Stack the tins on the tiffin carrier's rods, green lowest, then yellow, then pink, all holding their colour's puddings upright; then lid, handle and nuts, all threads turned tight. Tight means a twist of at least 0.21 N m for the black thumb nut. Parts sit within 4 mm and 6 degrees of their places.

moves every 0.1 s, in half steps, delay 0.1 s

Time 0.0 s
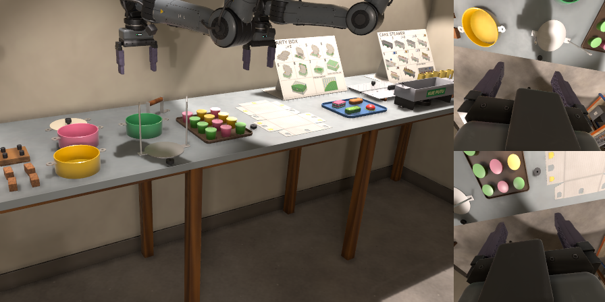C524 R533602660500600500587500550094e608547609 L434594601500600500587500550094e505548545

hold
B504500499
B513501497
B526501493
B538501490
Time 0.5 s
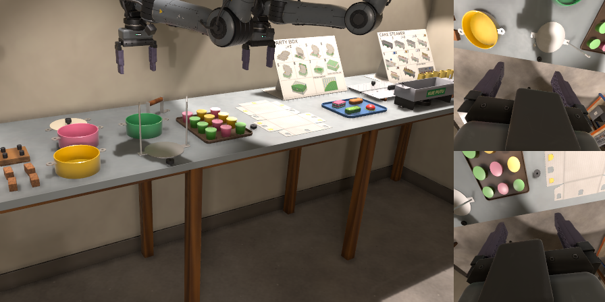C524 R532602662500600500587500549094e607547610 L432595604500600500587500550094e503548547

B548501488
B556502486
B560502485
B562502484
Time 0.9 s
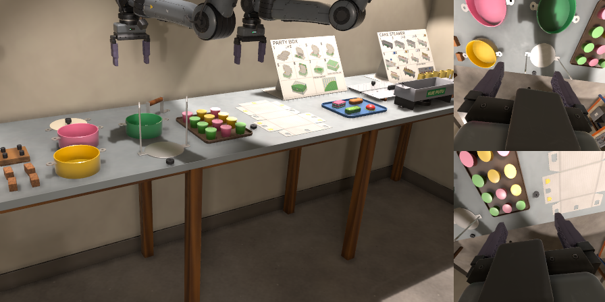C524 R525602684500600500589500546094e599547627 L423594630500600500589500546094e493548567

B561501484
B557501485
B550501487
B541502490
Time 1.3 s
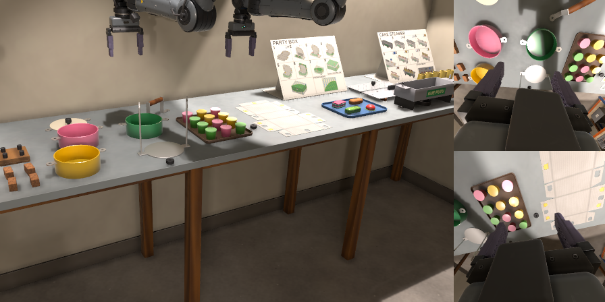C524 R517602709500600500591500542094e588547649 L413594660500600500591500542094e479548595

B530501492
B517501495
hold
hold
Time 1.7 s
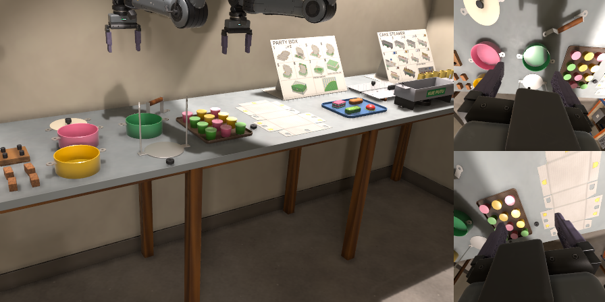C524 R514602721500600500592500540094e583547661 L409594674500600500592500540094e473548610

hold
hold
hold
hold
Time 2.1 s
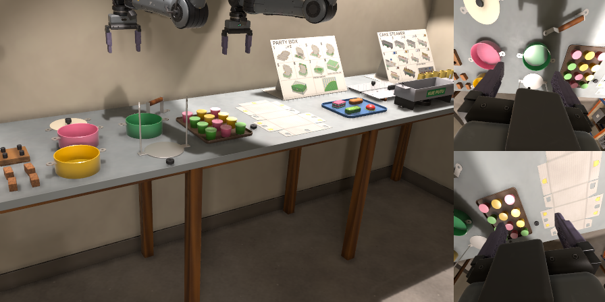C524 R515602720500600500592500540094e583547660 L409594672500600500592500540094e473548609

E503500
E520503
E548506
E582511
E611515
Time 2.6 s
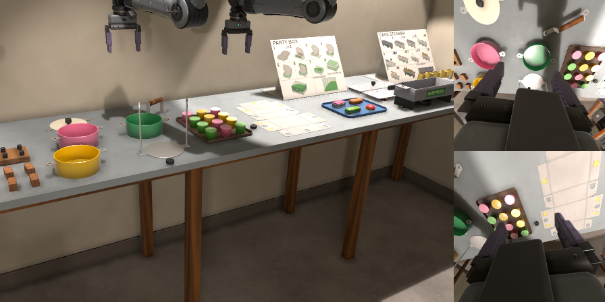C524 R515602720500600500592500540094e583547661 L409594673500600500592500540094e473548609

E633518
E644519
E644519
E632517
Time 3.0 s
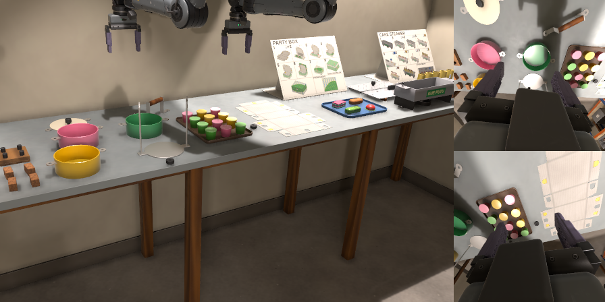C524 R514602720500600500592500540094e583547661 L409594673500600500592500540094e473548609

E608514
E576510
hold
hold
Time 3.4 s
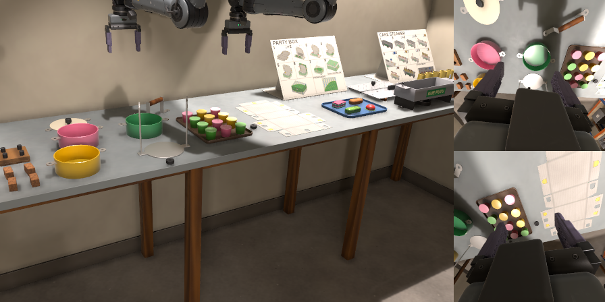C524 R514602720500600500592500540094e583547661 L409594673500600500592500540094e473548609

hold
hold
hold
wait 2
R510484505504500502500 L522500504500502500464
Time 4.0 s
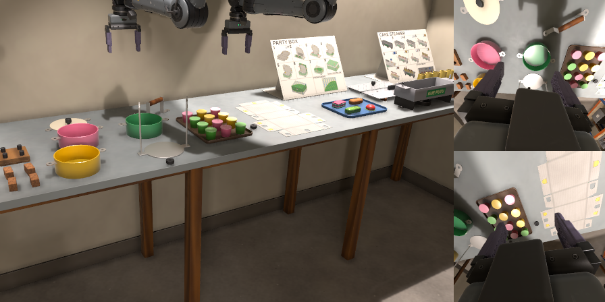C524 R514602720500600500592500540094e583547661 L409594673500600500592500540094e473548609

R523466514508500503500 L547504508
R546448528514500505500 L579516511500504500500
R559432539517500508500 L601528515500506500500
R572424545523500510500 L615536518500510500500
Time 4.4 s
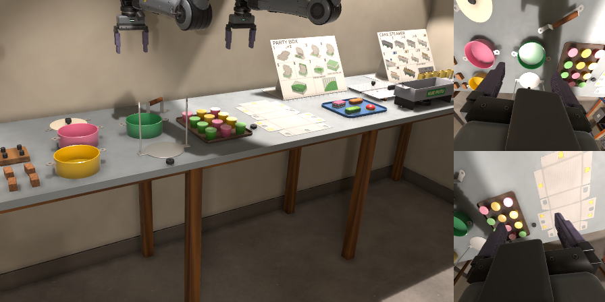C524 R519595723497600506592500540094e589548660 L419596674500600500592500538083e478549606

R576422549527500511500 L617538519500510500500
R578422551529500511500 L617540519500510498500
R576422553529500513500 L617542521500510498500
R576426551529500513500 L617542519500510500500
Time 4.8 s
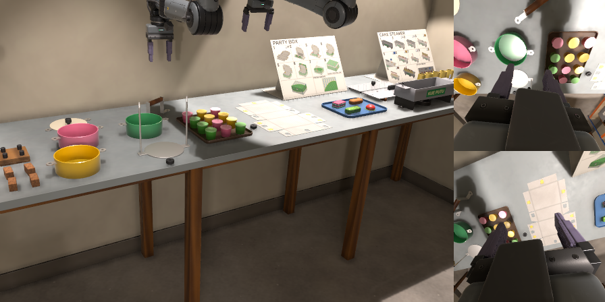C524 R536578734489596525592500540094e602550658 L444604679500600500595500531058e486551598

R572430547529500511500 L615542516500510500500
R562440542525502510500 L613542516500510498500
R549452535521502510500 L607540520502510498500
R536468525516500505500 L593536516502510500500
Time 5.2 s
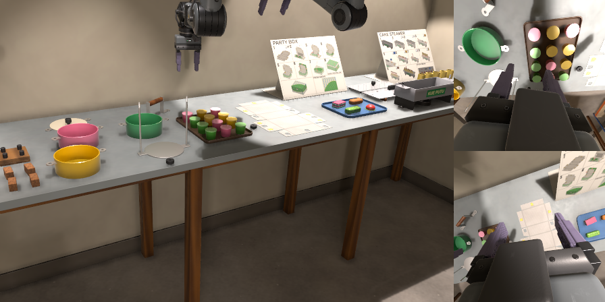C524 R551562744480587544592500540094e606551650 L470614683500600499597500524058e489551595

R525484516510500503500 L575532511500508500500
R513494509 L551526509500506498500
R504498502502500500500 L532518507500504498500
L516510503
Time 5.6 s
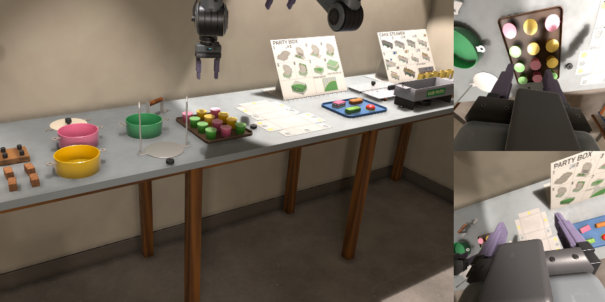C524 R557558748477583551592500540094e602551645 L487621686500600500598500518058e491551597

hold
hold
hold
hold
R500508500e502508500 L500508500e500508500
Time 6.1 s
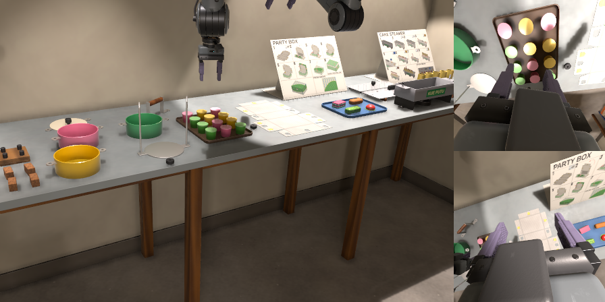C524 R557557748478583552592500540094e603551645 L489622686500600500599500517058e492551598

R500522500e502522500 L500522500e500522500
R500536500e500536500 L500534498e500536500
R500544500e500542498 L500544500e502542500
R500554500e501542494 L500554500e502542502
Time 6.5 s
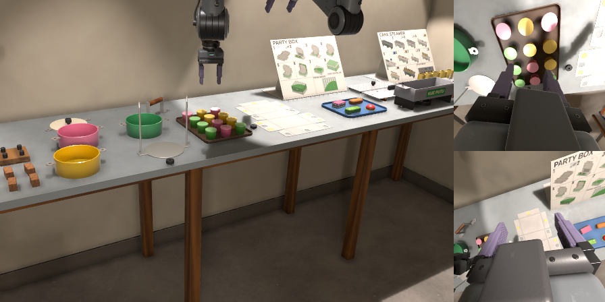C524 R557562748478583552592500540094e603556645 L489627686500600500599500517058e492555598

R500548500e501540494 L500550500e500540502
R500540500e500540498 L500540500e500540500
R500538500e502540500 L500536500e500540498
R500540500e502540498 L500540500e500540500
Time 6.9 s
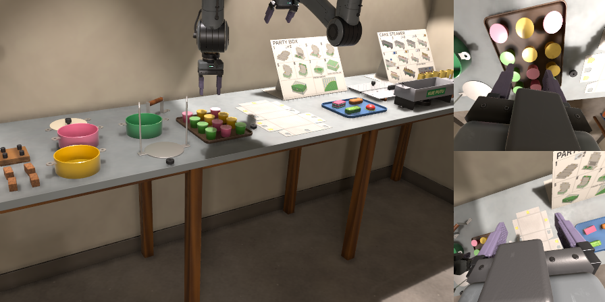C524 R557573748478583552592500540094e603565644 L489637686500600500599500517058e492565598

R500538500e500540500 L500540500e500540500
R500540500e500540500 L500538500e500540500
R500538500e500540500 L500536500e500540498
R500536500e500540500 L500536500e500540498
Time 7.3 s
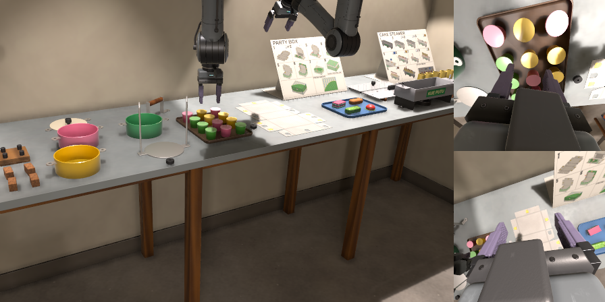C524 R557582748478583552592500540094e603574644 L489646686500600500599500517058e492573598

R500526500e499540506 L500528500e498540498
R500512500e499526506 L500514500e498526498
hold
hold
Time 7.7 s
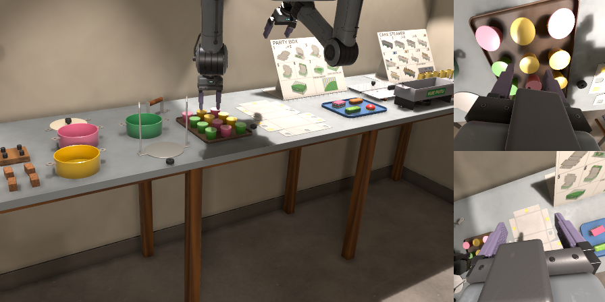C524 R557587748478583552592500540094e603581645 L489652686500600500599500517058e492581597

hold
hold
R500502500 L500512498
L502524496
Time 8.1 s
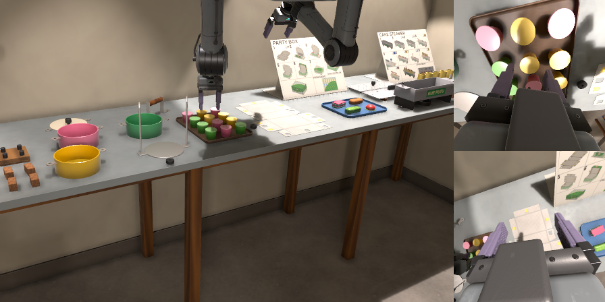C524 R557587748478583552592500540094e603581645 L489652686500600500599500517058e492581597

L503536494
L500540496
L500534498
L500522500
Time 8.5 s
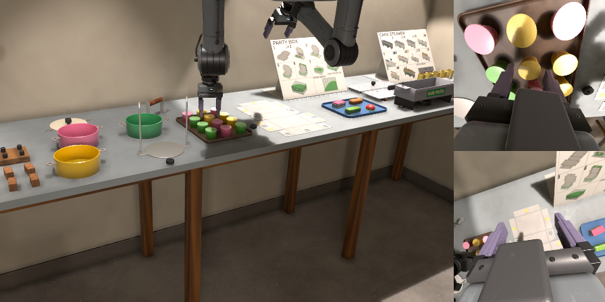C524 R557587748478583552592500540094e603581645 L489660685500600500599500517058e493581598

L500510500
hold
hold
L500500500500500500482
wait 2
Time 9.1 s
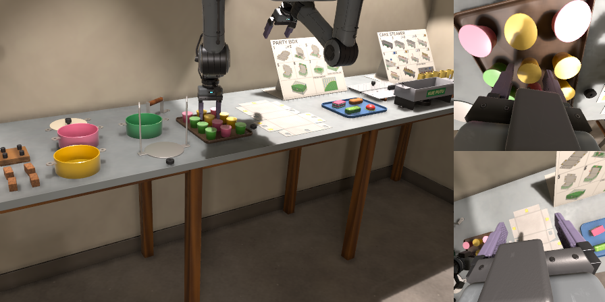C524 R557587748478583552592500540094e603581645 L489662685500600500599500517058e493581599

hold
hold
hold
L500500500500500500496
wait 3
L500472500
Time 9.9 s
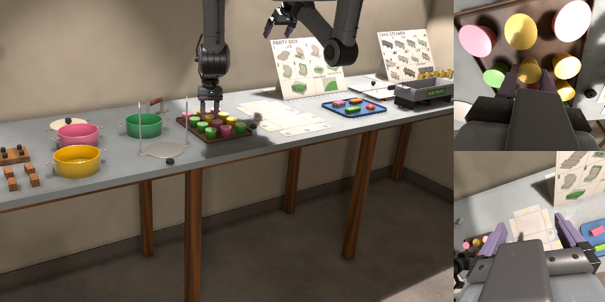C524 R557587748478583552592500540094e603581645 L489662685500600500599500517043e493581599

L496442498
L471424483
L443422465
L413442446500502500500
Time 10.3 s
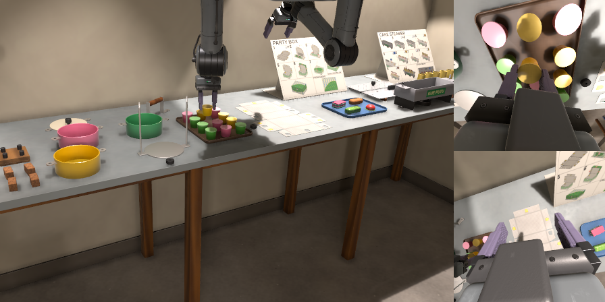C524 R557587748478583552592500540094e603581645 L485649683500600500599500517043e491581595

L394468434500504500500
L386484429498506500500
L384492427498506502500
L384496425500506502500
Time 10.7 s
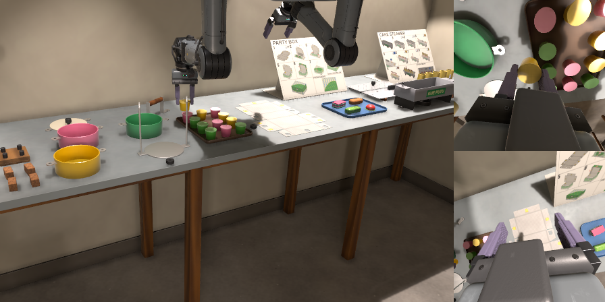C524 R557587748477583551592500540094e603581645 L462642668501600500599499514043e493581584

L387498421500508502500
L391498416500508502500
L394498412500508500500
L398498408500508500500
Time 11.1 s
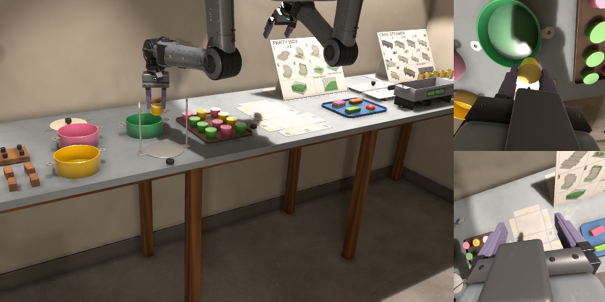C524 R557587748477583551592500540094e603581645 L438641650500600500600500508043e499580584

L402498405498508502500
L407496399498508502500
L409496395500508502500
L415498392500506500500
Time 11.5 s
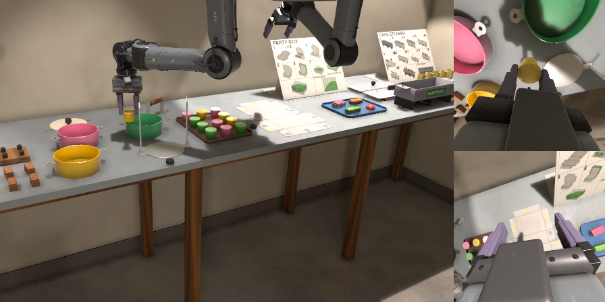C524 R557587748477583552592500540094e603581645 L417640628500600500600500502043e500581590

L420498390498506500500
L422500388498508502500
L424504391500508502500
L432510403500506500500
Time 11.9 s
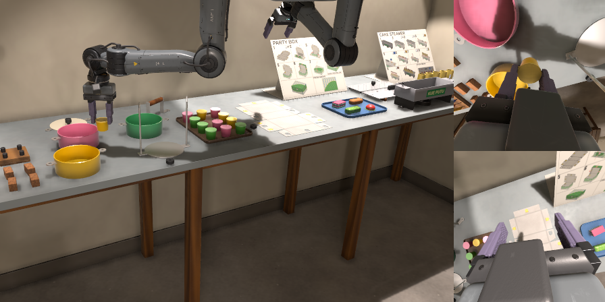C524 R557587748477583552592500540094e603581645 L399641603500600500600500496043e491581595

L445514421500504500500
L463520444
L479522468
L491516487
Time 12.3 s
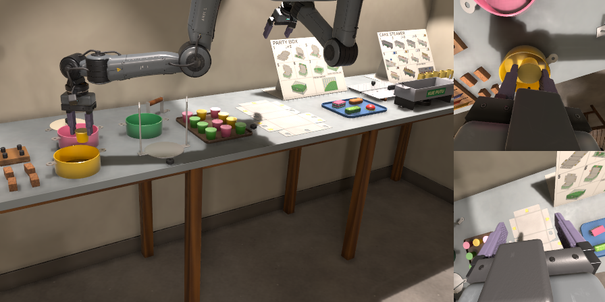C524 R557588748477583551592500540094e603581645 L389644588500600500600500494043e479580593

hold
L500500500
L500500500500502500500
hold
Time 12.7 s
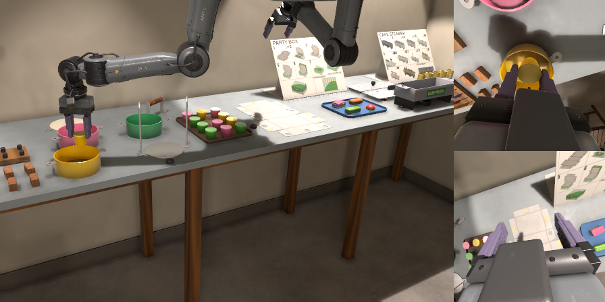C524 R557587748478583552592500540094e603581645 L388646587500600500600500494043e477580592

hold
L500518498
L498538496
L500558496
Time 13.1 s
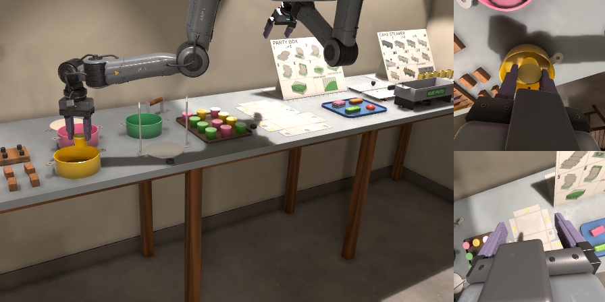C524 R557587748478583552592500540094e603581645 L388649586500600500600500493043e477580591

L500566498
L500554498
L500534500500500502510
L500516500500500502504
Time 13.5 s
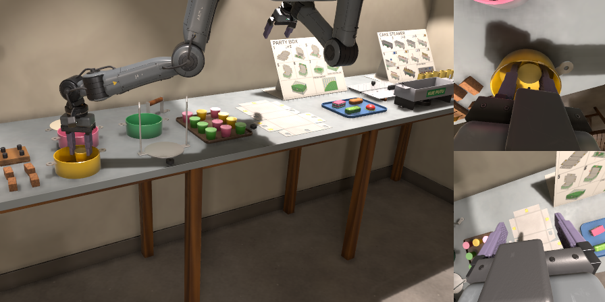C524 R557587748478583551592500540094e603581645 L388661586500600500600500493043e474579588

L500504500500500500500
hold
hold
hold
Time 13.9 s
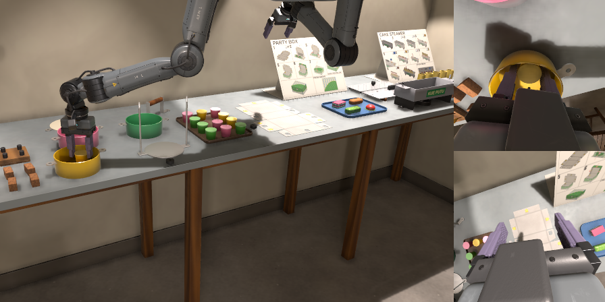C524 R557587748478583552592500540094e603581645 L388662586500600500600500493047e474579587

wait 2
L500474500
L502446504500500500511
L514430527
L529426555
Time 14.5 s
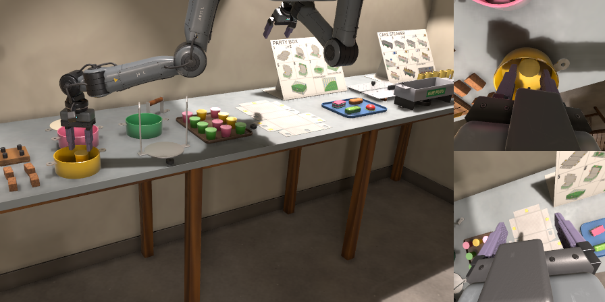C524 R557588748478583552592500540094e603581645 L389654587500600500600500493047e476580589

L545448584
L555472605
L562490614
L564496616
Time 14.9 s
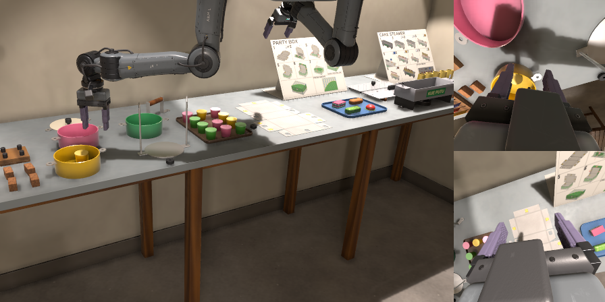C524 R557588748478583552592500540094e603581645 L399644607500600500600500493058e486581594

L562500614
L562502612
L568504611
L572502609
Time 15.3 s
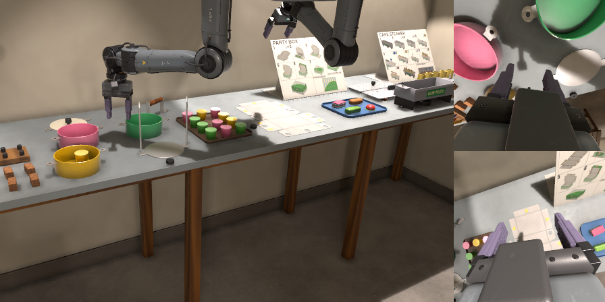C524 R557587748478583552592500540094e603581645 L413644632500600500600500493058e493581593

L577502605
L579502602
L583502598
L588502596
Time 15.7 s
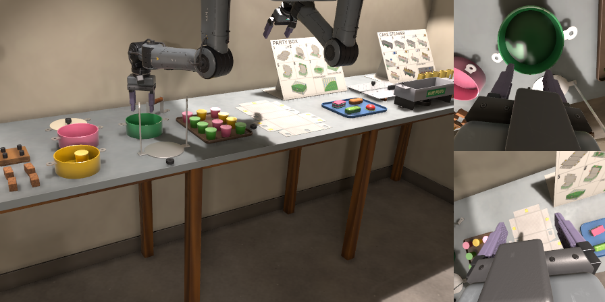C524 R557588748478583552592500540094e603581645 L430645655500600500600500493058e493581591

L590502593
L594502589
L597504583
L599504581
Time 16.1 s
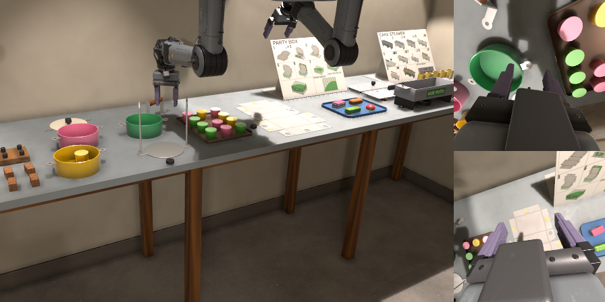C524 R557587748478583552592500540094e603581645 L450645675500600500600500493058e490581593

L599506581
L595510579
L584514568
L569518556
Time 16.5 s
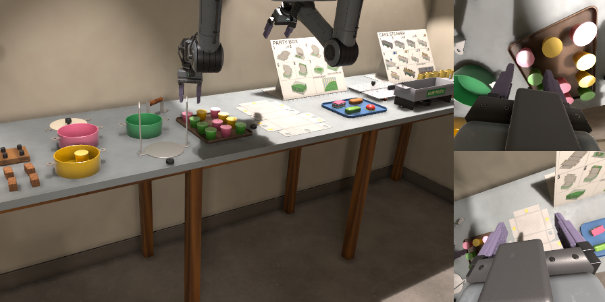C524 R557587748478583552592500540094e603581645 L472647693500600500600500493058e488581603

L547522538
L526522522e514494525
L511514507e513496513
Le506500503
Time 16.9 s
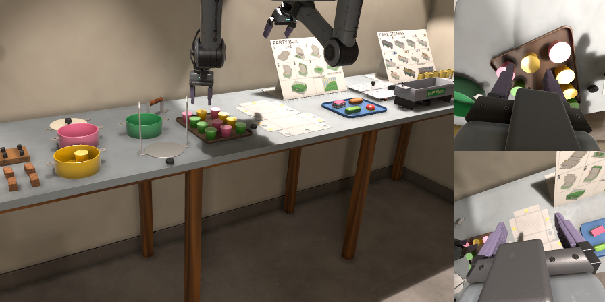C524 R557587748478583552592500540094e603581645 L481652701500600500600500493058e490579612

L500500500
hold
L500502502
L500512502
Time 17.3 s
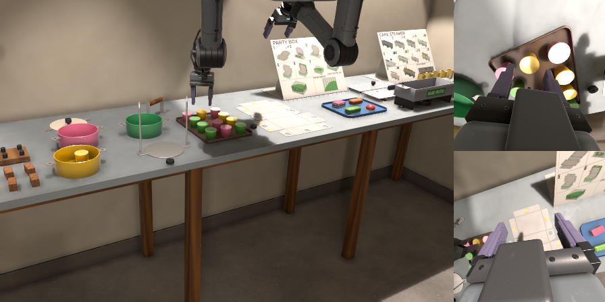C524 R557587748478583552592500540094e603581645 L481652701500600500600500493058e491579613

L500522504
L500532504
L500540502
L500534500
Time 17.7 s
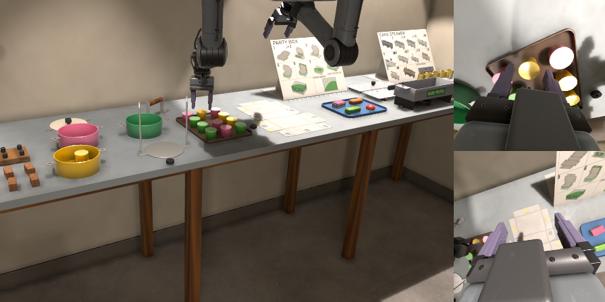C524 R557587748478583552592500540094e603581645 L481658701500600500600500493058e491579615

L500520500
L500508502
hold
L500500500
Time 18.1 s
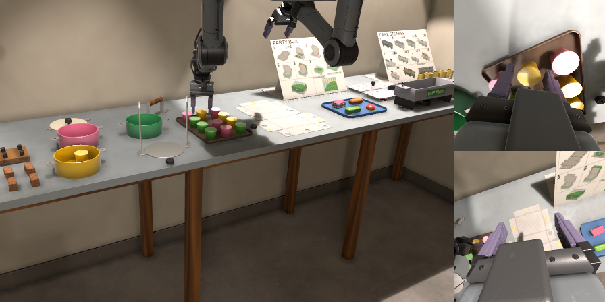C524 R557587748478583552592500540094e603581645 L481662701500600500600500493058e491578616

L500500500500500500482
hold
L500500500
hold
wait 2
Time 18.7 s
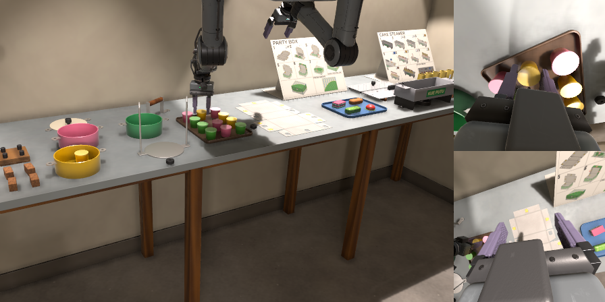C524 R557587748478583552592500540094e603581645 L481662701500600500600500493043e491578616

L500500500500500500496
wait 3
L500474500
L496446496
L478428480
L456424458
